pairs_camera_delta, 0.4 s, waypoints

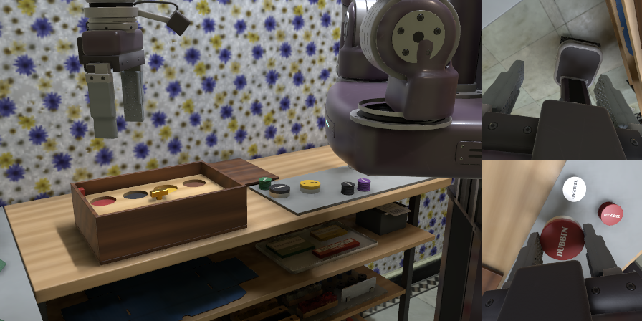R 314 -60 1469, 3 91 42, 95 10 -29, 55. L -168 -56 683, 1 96 29, 14 -29 95, 94. Camera 484, -1 -96 -29

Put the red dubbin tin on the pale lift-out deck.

R: position x=-125 y=+8 z=-77 rotation rx=-0.7 ry=-19.9 rz=-5.7 grip=-13 | L: position x=+0 y=+0 z=+0 rotation rx=+0.1 ry=+0.0 rz=-0.1
